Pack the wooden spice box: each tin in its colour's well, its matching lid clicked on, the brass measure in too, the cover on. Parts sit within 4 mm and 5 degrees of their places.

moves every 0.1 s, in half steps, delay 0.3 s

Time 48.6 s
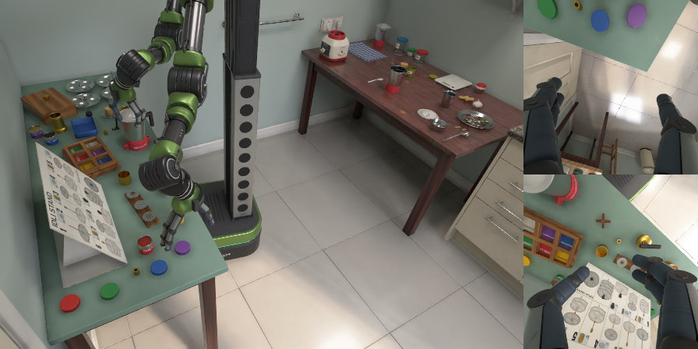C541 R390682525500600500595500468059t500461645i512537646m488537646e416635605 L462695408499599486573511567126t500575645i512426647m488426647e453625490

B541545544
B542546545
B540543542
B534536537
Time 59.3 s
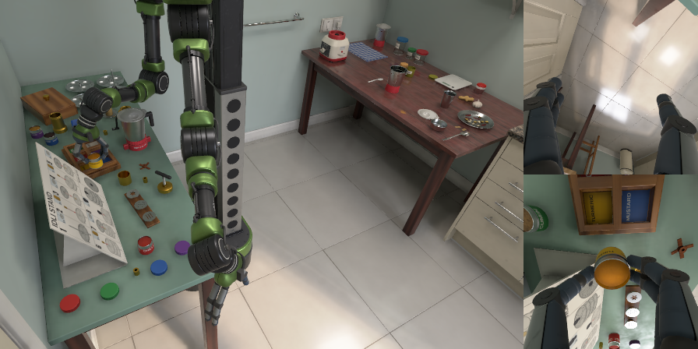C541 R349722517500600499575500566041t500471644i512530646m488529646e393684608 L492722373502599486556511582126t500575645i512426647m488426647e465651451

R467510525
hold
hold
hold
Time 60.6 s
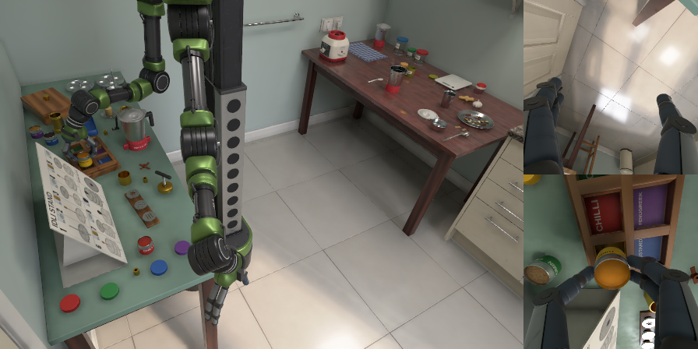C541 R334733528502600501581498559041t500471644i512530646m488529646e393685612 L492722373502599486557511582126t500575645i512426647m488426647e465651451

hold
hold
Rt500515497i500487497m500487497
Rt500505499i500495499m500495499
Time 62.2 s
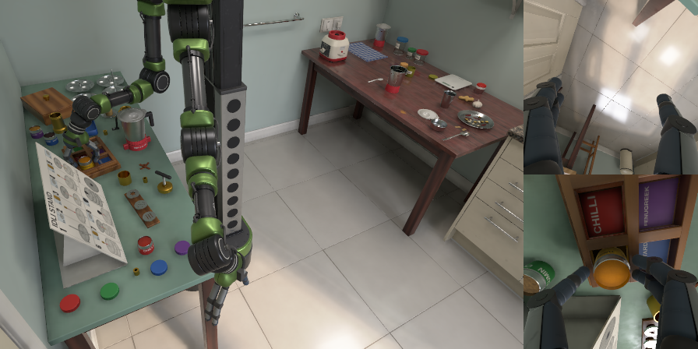C541 R334738529503600501581497559058t500462646i512537646m488537646e393685612 L493722373502599486556511582126t500575645i512426647m488426647e465651451

R454432455500522503500
R430452434500532503500
R414474422500536503500
R409494415499538504500
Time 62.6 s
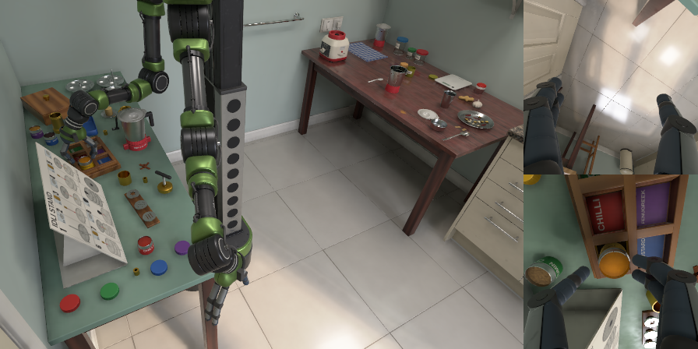C541 R332730527502600500582498557058t500462646i512537646m488537646e392685611 L493721374502599486556511582126t500575645i512426647m488426647e465651451

R412506415499536504500
R429516428499530504500
R450524447499524502500
R472520470499516502500
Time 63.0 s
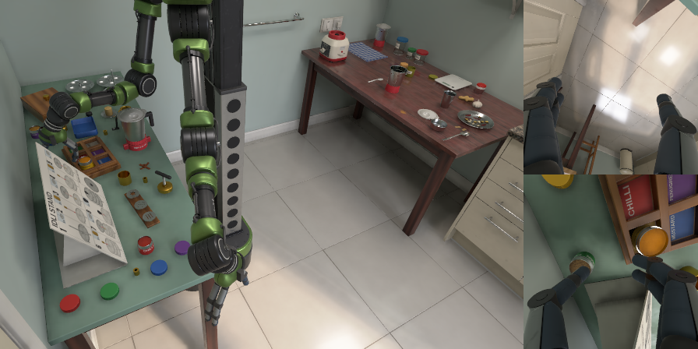C541 R319727514501600500592499540058t500462646i512537646m488537646e383681596 L492722373502599486557511582126t500575645i512426647m488426647e465651451

R487512487
hold
hold
hold
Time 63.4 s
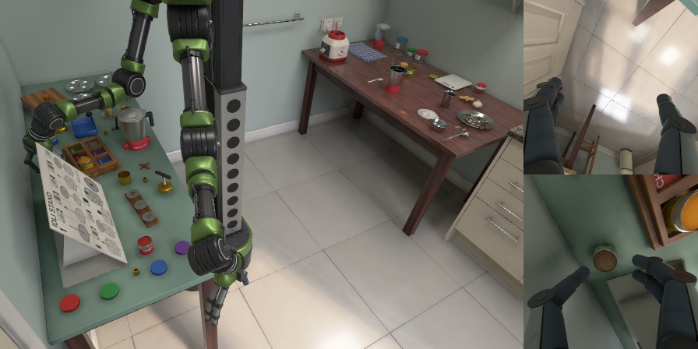C541 R311730506500600500596500527058t500462646i512537646m488537646e375675584 L492722373502599486556511582126t500575645i512426647m488426647e465651451

R494516498
R489534494
R488552493
R489560494
R494556498
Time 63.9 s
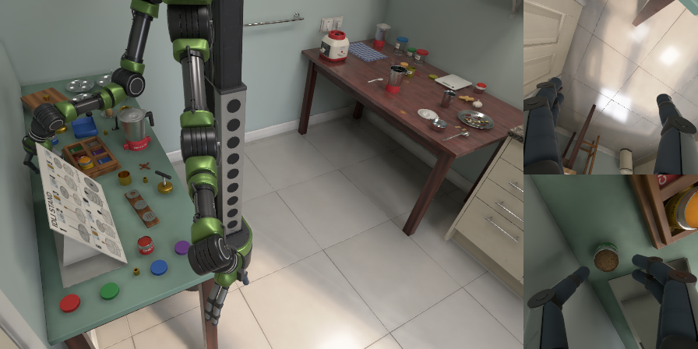C541 R310731505500600500596500527058t500462646i512537646m488537646e374675583 L493722374502599486556511582126t500575645i512426647m488426647e465651451

R497544500
R500526503
hold
hold
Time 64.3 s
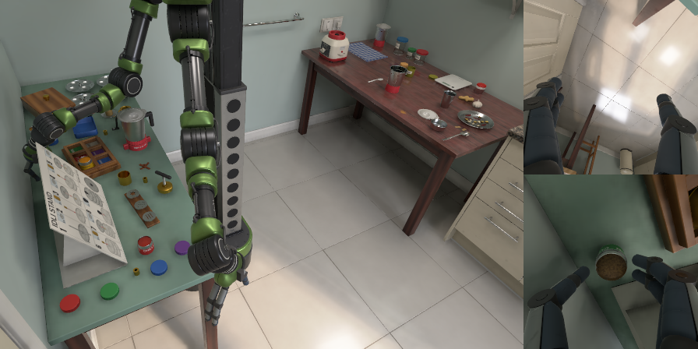C541 R308740504500600500596500527058t500462646i512537646m488537646e372673581 L492722373502599486557511582126t500575645i512426647m488426647e465651451

hold
Rt500504500i500496500m500496500
Rt500512500i500488500m500488500
hold
Rt500506499i500496500m500496500
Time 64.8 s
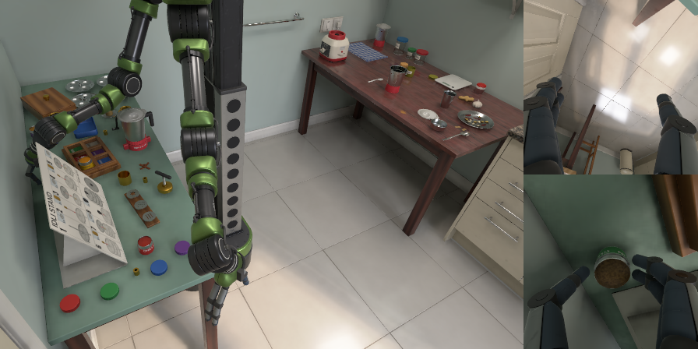C541 R308743504500600500596500527058t500462646i512537646m488537646e372673580 L493722373502599486556511582126t500575645i512426647m488426647e465651451

Rt500511496i500493498m500493498
Rt500519493i500486496m500487496
R502496504t500520494i500484496m500484496
R500476516500506500500t500520494i500482495m500482495
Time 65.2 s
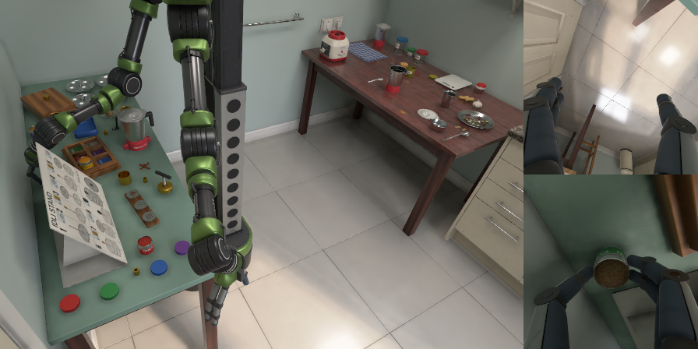C541 R308743504500600500596500527044t500469646i512530647m488530647e372673580 L493722373502599486556511582126t500575645i512426647m488426647e465651451

R501454534500514500500
R502440568500526500500
R503438599500534500500
R503442625500542500500
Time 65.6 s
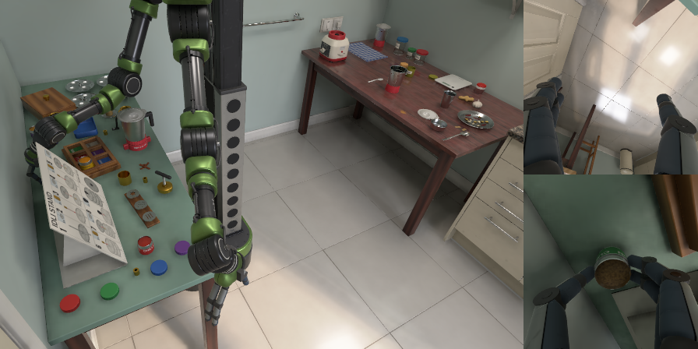C541 R308743504500600500597500526041t500471644i512530646m488530646e372673581 L492722373502599486556511582126t500575645i512426647m488426647e465651451

R504444636500546500500
R506446640500546500500
R509448640500546500500
R512450640501544498500
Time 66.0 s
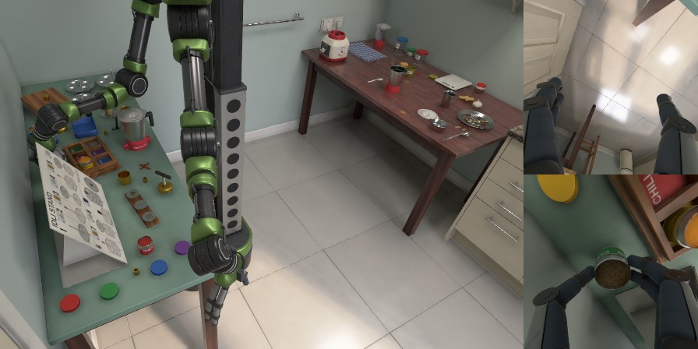C541 R309733517500600500599500510041t500471644i512530646m488530646e377678590 L493722373502599486556511582126t500575645i512426647m488426647e465651451

R514456636501544498500
R513474618503538500500
R511494593503532500500
R506504556503520500500
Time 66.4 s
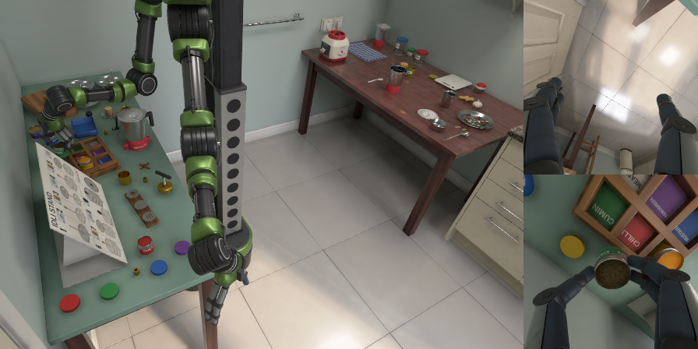C541 R310725539499600499599500485041t500471644i512530646m488530646e383682602 L493721374502599486556511582126t500575645i512426647m488426647e465651451

R502506530
R500502510500504500500
hold
hold
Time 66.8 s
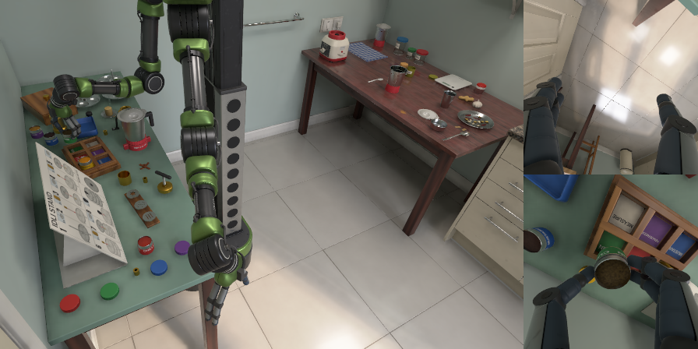C541 R312722555500600500594500467041t500471644i512530646m488530646e388684609 L493721374502599486556511582126t500575645i512426647m488426647e465651451

hold
R502524504
R502548507500500497500
R502566507
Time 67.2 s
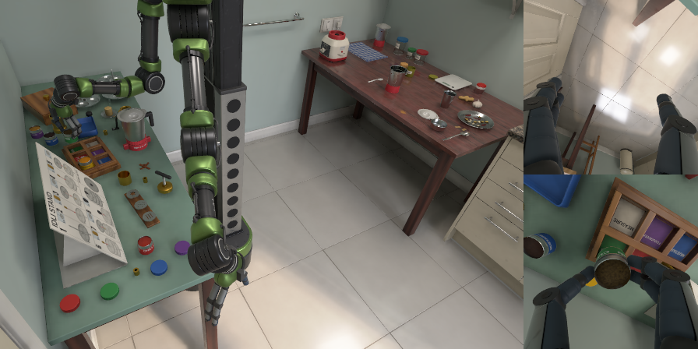C541 R312723556500600500594500465041t500471644i512530646m488530646e388684610 L492722373502599486557511582126t500575645i512426647m488426647e465651451

R501566506498500496500
R500558503
R500546503
R500528503
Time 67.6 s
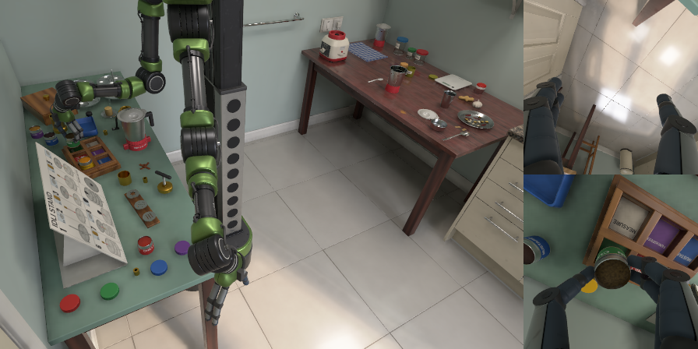C541 R312730556501600500594499465041t500471644i512530646m488530646e389684610 L493722374502599486556511582126t500575645i512426647m488426647e465651451

R500514503
hold
hold
hold
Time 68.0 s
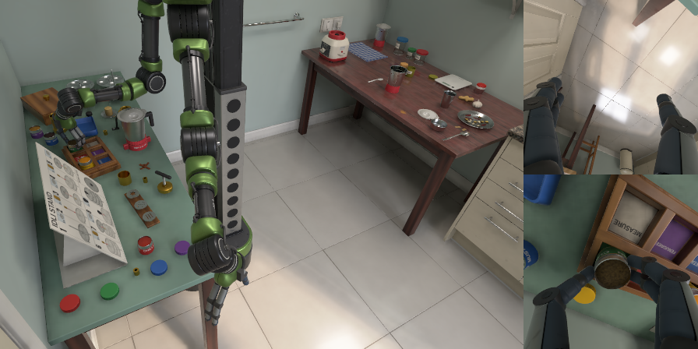C541 R312737556502600500594498465041t500471644i512530646m488530646e389684611 L492722373502599486557511582126t500575645i512426647m488426647e465651451

Rt500510498i500491498m500491498
Rt500501500i500500501m500499500
Rt500499500i500501500m500501500
Rt500498500i500503500m500503500
Rt500497500i500503500m500504500
Rt500494500i500506500m500506500
Rt500493500
Ri500503500m500503500
Rt500497501
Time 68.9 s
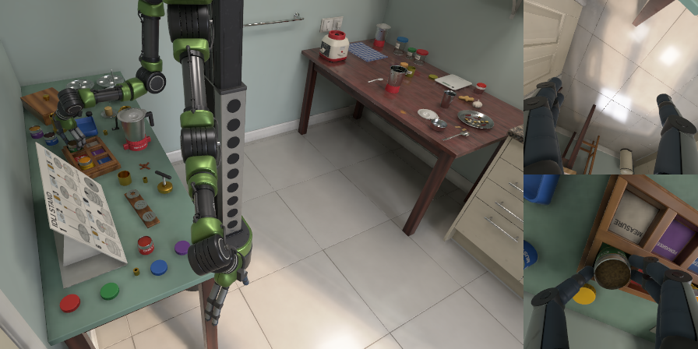C541 R312738556502600499594498465047t500468645i512533647m488533646e389684611 L492722373502599486556511582126t500575645i512426647m488426647e465651451

hold
R499484504
R496456505
R475434516500496500500
R441430535500490500500
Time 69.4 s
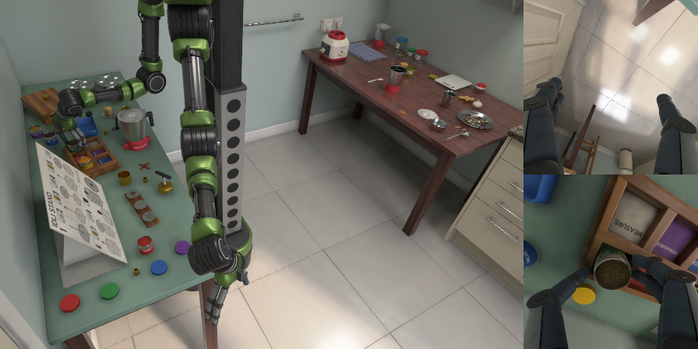C541 R312738556502600499594498465059t500461645i512537647m488537646e389684611 L493722373502599486556511582126t500575645i512426647m488426647e465651451

R406446553500484503500
R384470566500480503500
R373490570500478503500
R369504572500480503500
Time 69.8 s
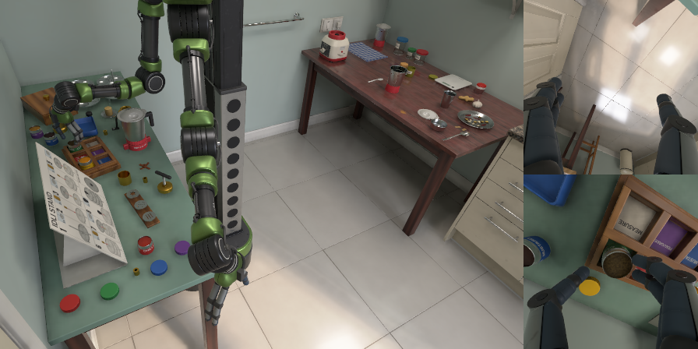C541 R309730558502600499594498467059t500461646i512537647m488537646e388684610 L493722373502599486556511582126t500575645i512426647m488426647e465651451

R381512566500482503500
R404524554500484503500
R437526537500488503500
R467520522
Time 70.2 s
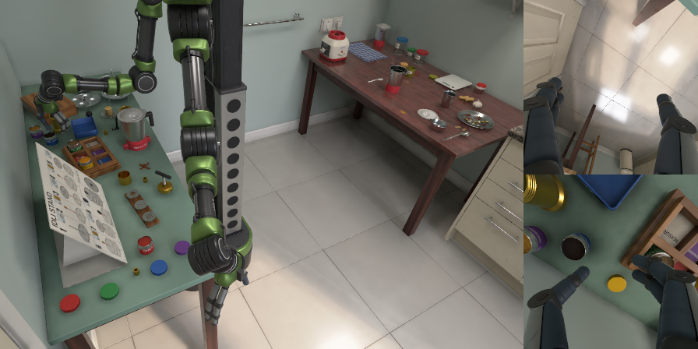C541 R289726568501600500597499478059t500461646i512537647m488537646e380683608 L492721374502599486556511582126t500575645i512426647m488426647e465651451

hold
hold
hold
hold
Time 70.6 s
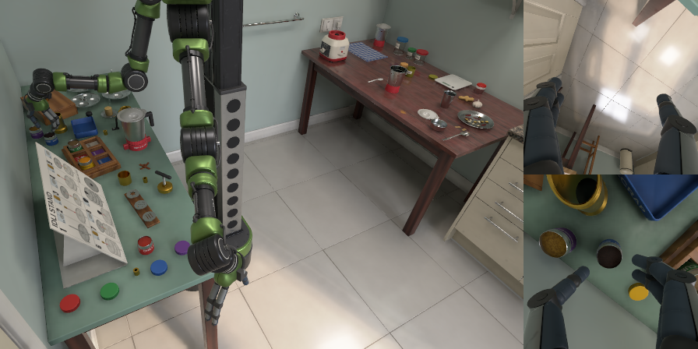C541 R277730575500600500599500485059t500461646i512537647m488537646e373681608 L492721374502599486557511582126t500575645i512426647m488426647e465651451

hold
R502500501
R500500500
hold
hold
R502500501
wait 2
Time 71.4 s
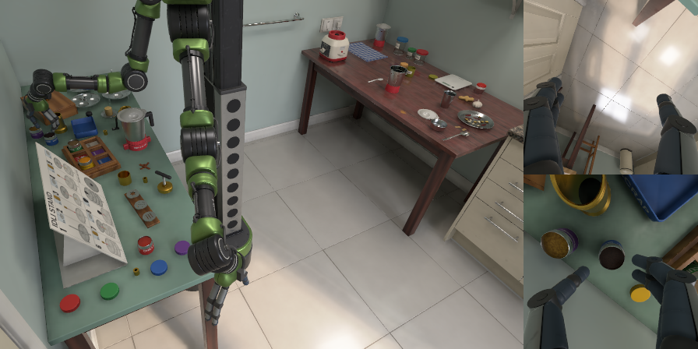C541 R276731575500600500599500485059t500461646i512537647m488537646e373681608 L492722374502599486557511582126t500575645i512426647m488426647e465651451

R502518504
R502536504
R502554504
R502560504
R502556504
R502544504
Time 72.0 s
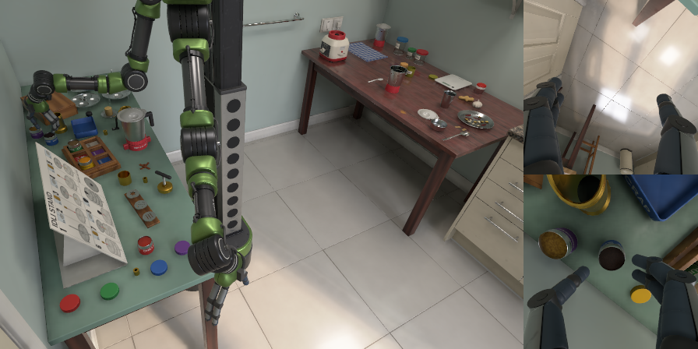C541 R276733575500600500599500485059t500461646i512537647m488537646e373681608 L493722374502599486556511582126t500575645i512426647m488426647e465651451

R500526503
R500512503
hold
hold
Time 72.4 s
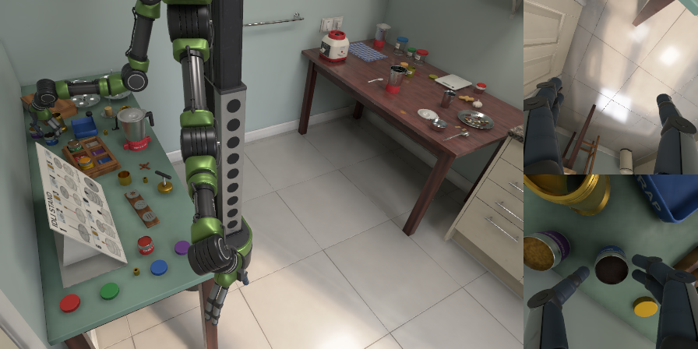C541 R276742576500600500599500485059t500461646i512537647m488537646e373681608 L492722374502599486556511582126t500575645i512426647m488426647e465651451

hold
Rt500509500i500492500m500492500
Rt500512500i500488500m500488500
Rt500505500i500497500m500496500
Rt500506498i500495499m500495499
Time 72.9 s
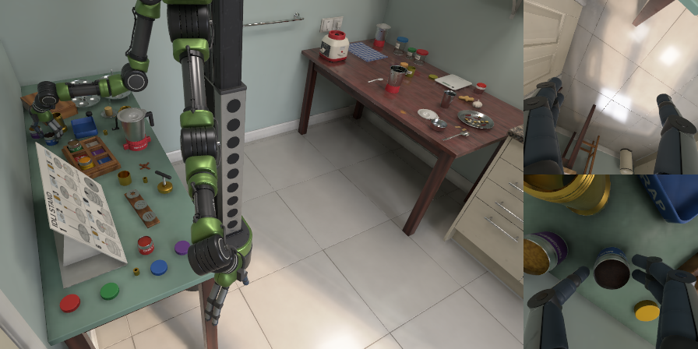C541 R276743576500600500599500485058t500461646i512537647m488537646e373681608 L493722374502599486556511582126t500575645i512426647m488426647e465651451

Rt500514496i500490498m500490498
Rt500521493i500483496m500484496
R504486501m500483496
R512464497500502500500t500521493i500482495m500482495
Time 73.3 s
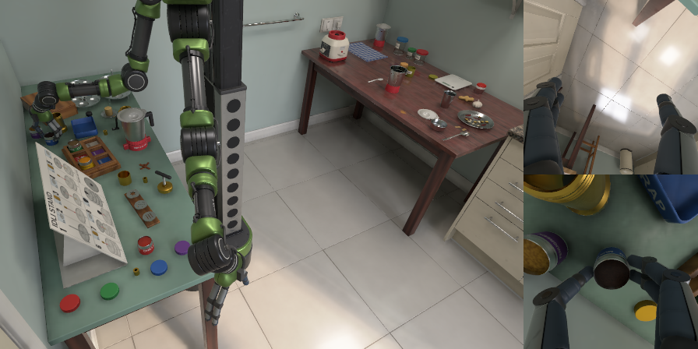C541 R276743576500600500599500485044t500469645i512530647m488531646e373681608 L492722373502599486556511582126t500575645i512426647m488426647e465651451

R533438488t500520494
R560420476500504500500
R583414466
R598416460500504500500
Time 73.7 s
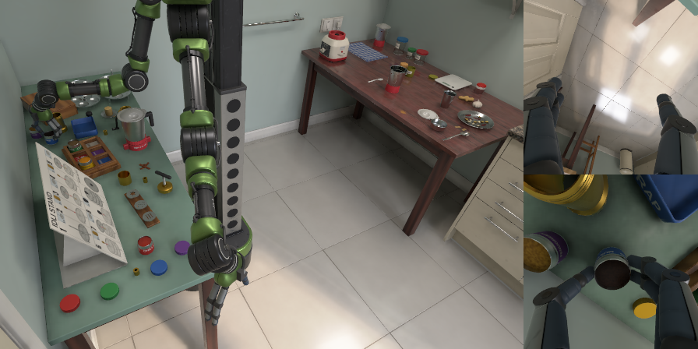C541 R277741575500600500599500485041t500471644i512530646m488530646e373681608 L492721374502599486557511582126t500575645i512426647m488426647e465651451

R605424455498504499500
R610434452498504499500
R615448448500504497500
R620464445501504498500
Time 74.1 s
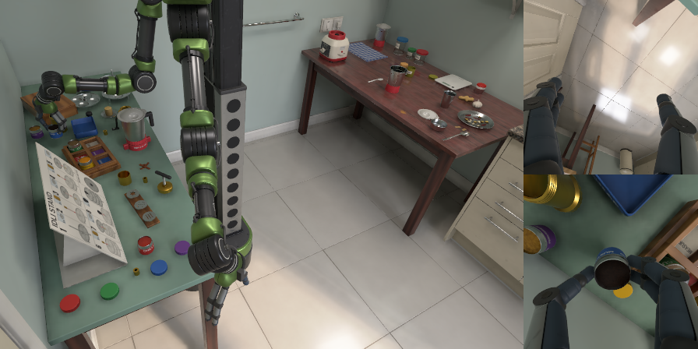C541 R290728570499600500599501483041t500471644i512530646m488530646e381683609 L493722373502599486556511582126t500575645i512426647m488426647e465651451

R623478442501506498500
R627492440
R625498439498506499500
R625502439
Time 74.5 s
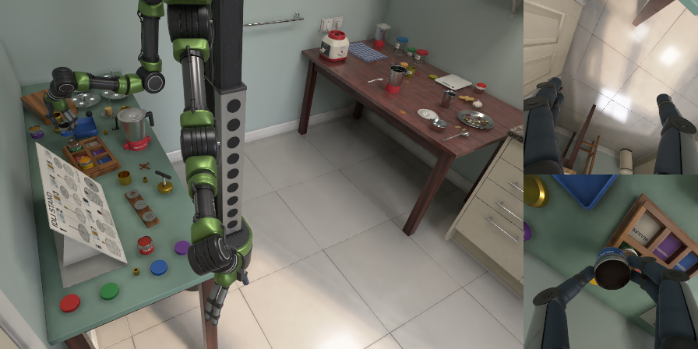C541 R308719561499600500598501481041t500471644i512530646m488530646e388684611 L492722374502599486556511582126t500575645i512426647m488426647e465651451

R624502440498504499500
R624504440498504499500
R612510446498504499500
R590522457498504499500
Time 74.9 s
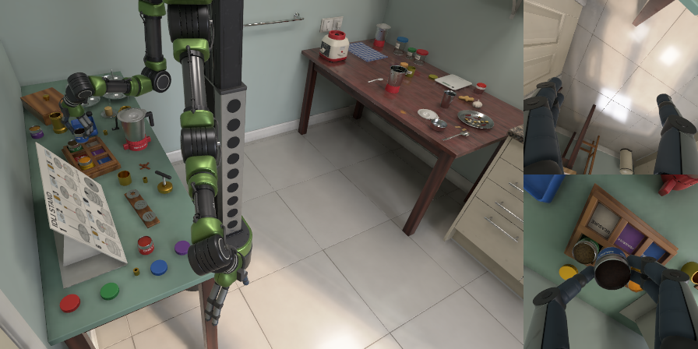C541 R328719550499600500598501478041t500471644i512530646m488530646e394685614 L493722373502599486556511582126t500575645i512426647m488426647e465651451

R562526473500504497500
R534518486
hold
hold
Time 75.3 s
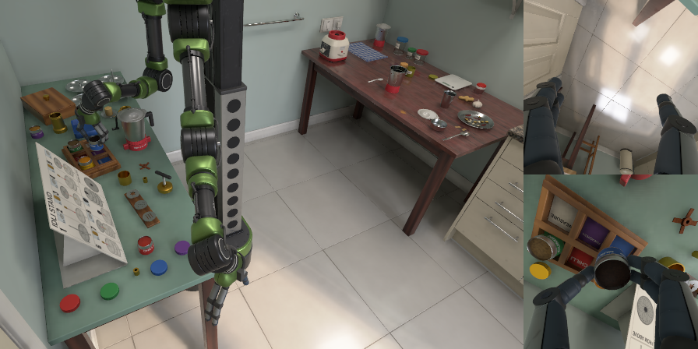C541 R345721541499600500597501476041t500471644i512530646m488530646e396685615 L493722373502599486556511582126t500575645i512426647m488426647e465651451

hold
hold
R502524501498500499500
R502548501497500498500
R500568503
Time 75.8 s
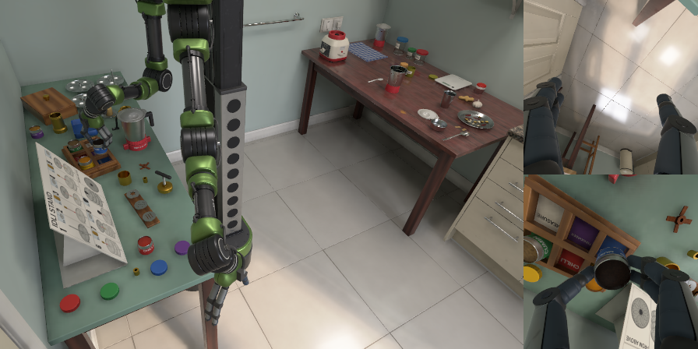C541 R348723540500600500597500475041t500471644i512530646m488530646e396685615 L492722374502599486557511582126t500575645i512426647m488426647e465651451

R500568503496500499500
R500560503
R500546503
R500528503498500499500
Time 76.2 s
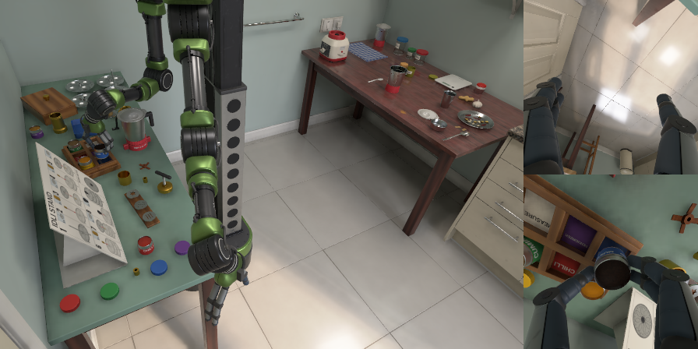C541 R348730540501600499597498475041t500471644i512530646m488530646e396685616 L493722373502599486556511582126t500575645i512426647m488426647e465651451

R500514503
hold
hold
Rt500515497i500486497m500486497
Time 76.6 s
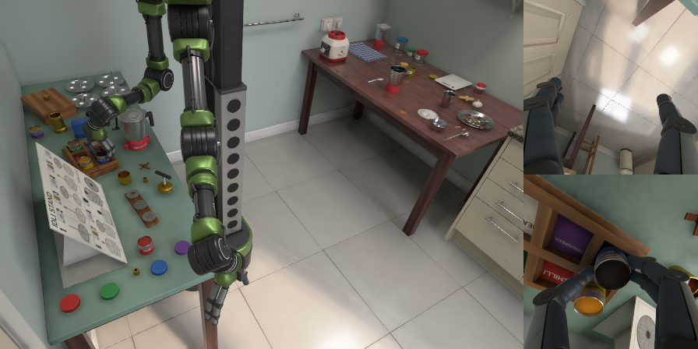C541 R348738540501600498597498475041t500471644i512530646m488530646e397685617 L493722374502599486556511582126t500575645i512426647m488426647e465651451

Rt500505499i500495499m500495499
Rt500499500i500501500m500501500
Rt500498500i500502500m500502500
Rt500497500i500503500m500503500
Rt500496500i500504500m500504500
Rt500493500i500506500m500506500
Rm500504500
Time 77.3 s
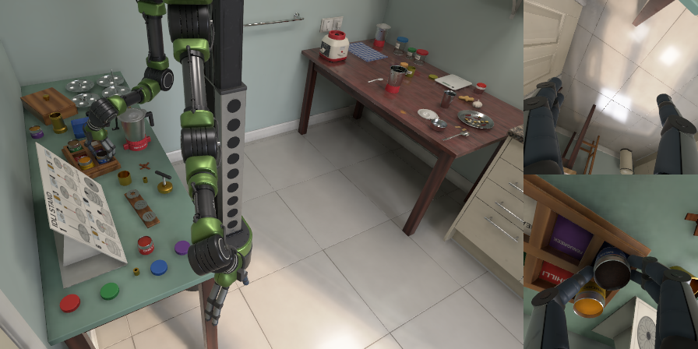C541 R348738540502600498597498475046t500469645i512531646m488532646e397685617 L493722373502599486556511582126t500575645i512426647m488426647e465651451

Ri500503500
hold
R500494503
R498468503
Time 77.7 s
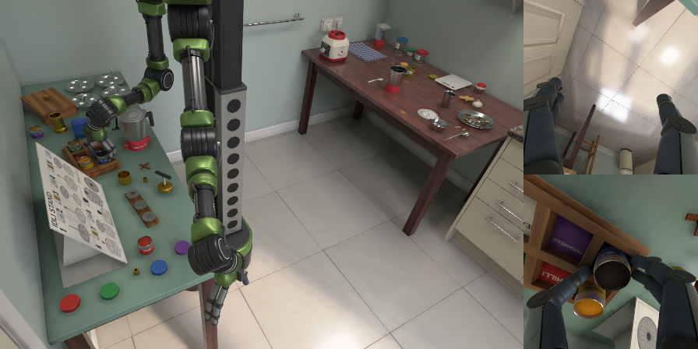C541 R348738540502600498597498475058t500462645i512537646m488537646e397685617 L493722373502599486556511582126t500575645i512426647m488426647e465651451

R488442508500502500500
R456428524500508500500
R420434543502512501500
R387450558502514501500
R372468567502514501500
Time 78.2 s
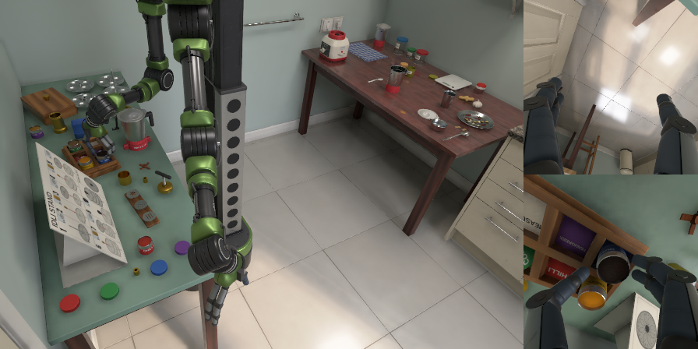C541 R347733540502600498597498474058t500462645i512537646m488537646e397685617 L493722373502599486556511582126t500575645i512426647m488426647e465651451

R367482571502514501500
R364492571500514503500
R364500571500516503500
R364506571500516503500
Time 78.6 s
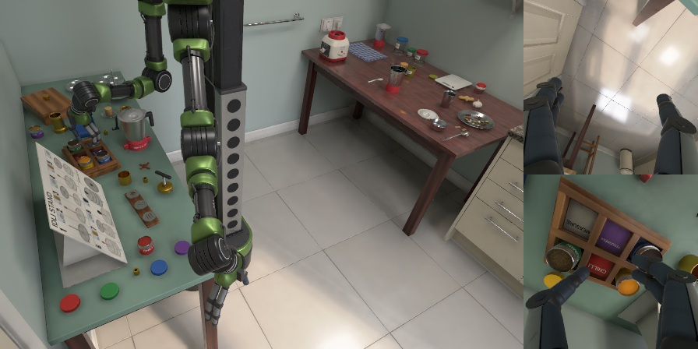C541 R330725549502600498594498467058t500462645i512537646m488537646e395685614 L492722373502599486556511582126t500575645i512426647m488426647e465651451

R363510573503516502500
R363512573503514502500
R363512573503514502500
R364510571502514501500
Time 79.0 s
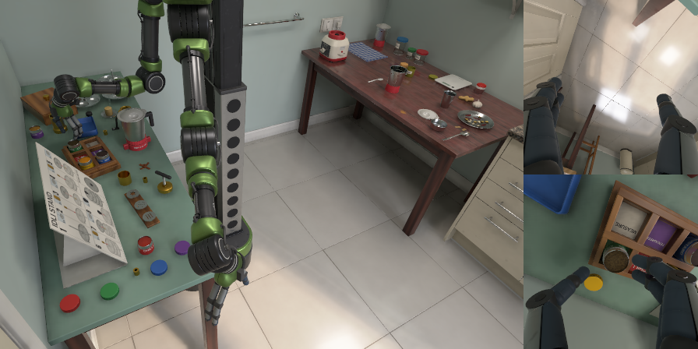C541 R308725560501600498591498459058t500462645i512537646m488537646e389684611 L493722373502599486556511582126t500575645i512426647m488426647e465651451

R364506571500514503500
R364504571500514503500
R364502571500514503500
R367504571502514501500
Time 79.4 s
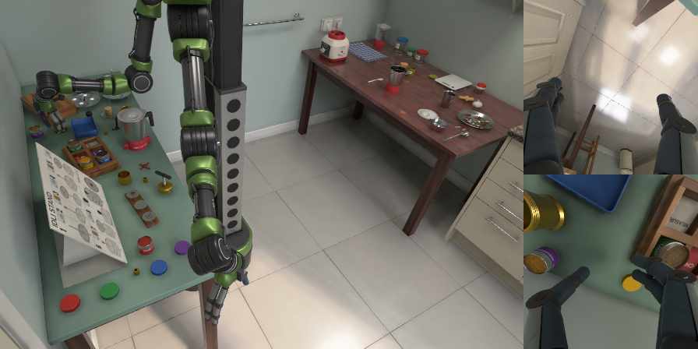C541 R286727571501600499588499452058t500462645i512537646m488537646e377682607 L492722373502599486556511582126t500575645i512426647m488426647e465651451

R387512561502512501500
R413520548502512501500
R448518530
R475510516
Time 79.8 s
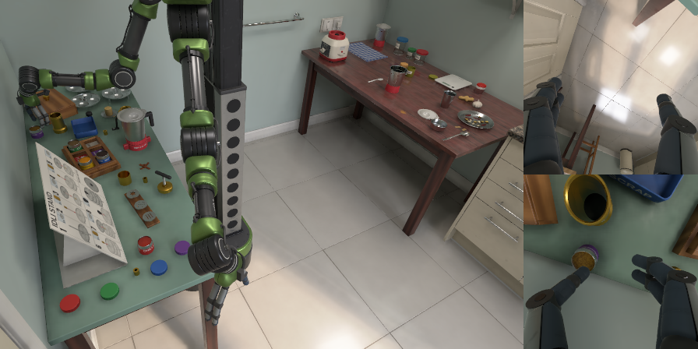C541 R265728582501600499584499446058t500462645i512537646m488537646e362677605 L492721374502599486556511582126t500575645i512426647m488426647e465651451

hold
hold
hold
R500500503
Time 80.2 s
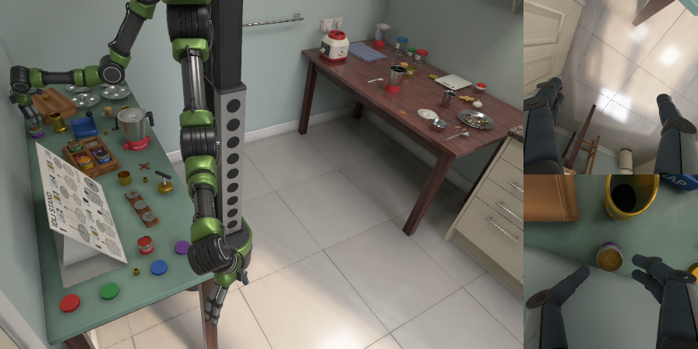C541 R256731587501600500582499442058t500462645i512537646m488537646e352672604 L492721374502599486557511582126t500575645i512426647m488426647e465651451

R499510502
R496526502
R496544502
R496558502
R498560503
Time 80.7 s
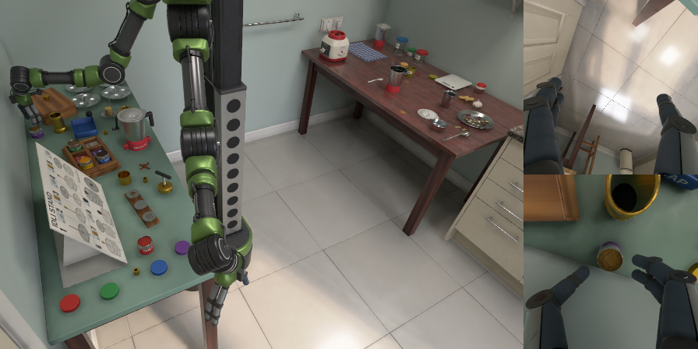C541 R256731587500600500582500442058t500462645i512537646m488537646e352672604 L493721374502599486556511582126t500575645i512426647m488426647e465651451

R500552503
R500536503
R502520501500500503500
hold
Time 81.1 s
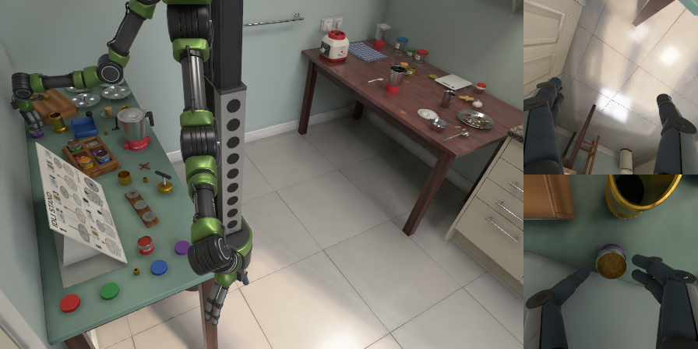C541 R255739587500600500582500442058t500462645i512537646m488537646e350671604 L492722374502599486557511582126t500575645i512426647m488426647e465651451

hold
hold
R500498503
hold
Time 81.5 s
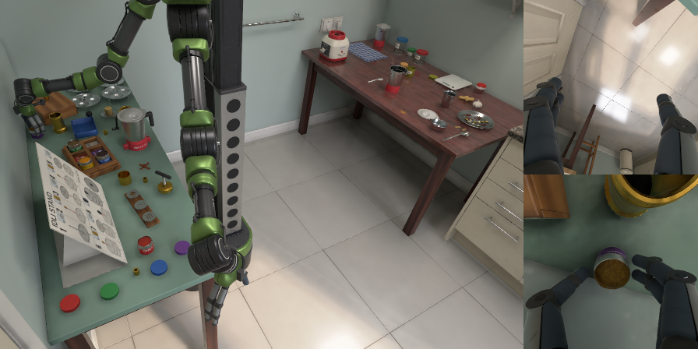C541 R255744587500600500581500442058t500462645i512537646m488537646e350671603 L492721374502599486556511582126t500575645i512426647m488426647e465651451

hold
hold
R499498504
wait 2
Rt500508500i500492500m500492500
Rt500512500i500488500m500488500
Rt500508500i500493500m500493500
